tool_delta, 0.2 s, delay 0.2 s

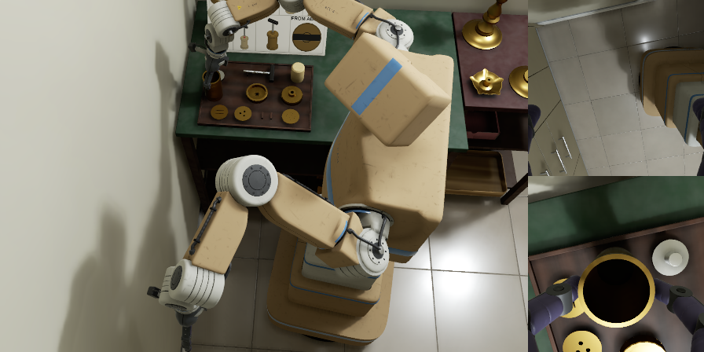R -182 1326 1011, -20 98 7, 33 0 94, 52, tips 0 -34 145, 0 34 146. L -160 1138 217, 0 100 0, 22 0 98, 126, tips 0 75 146, 0 -74 147. Base. Camera 1432, -1 90 44, 100 1 0

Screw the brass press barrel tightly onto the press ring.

R452516453502500489485t500532488i500454480 L500500500500500500500 B500500500
